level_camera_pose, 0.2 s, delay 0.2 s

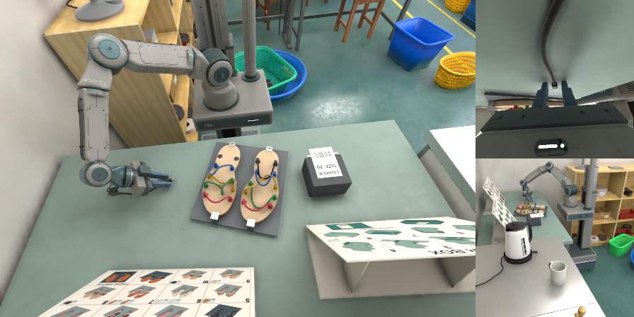R -310 700 403, 62 73 29, -43 1 90, 26. Camera 1516, -6 82 57, 100 8 0
R423675351562573529457501590026

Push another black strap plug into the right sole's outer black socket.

R423675351562573529457501590000
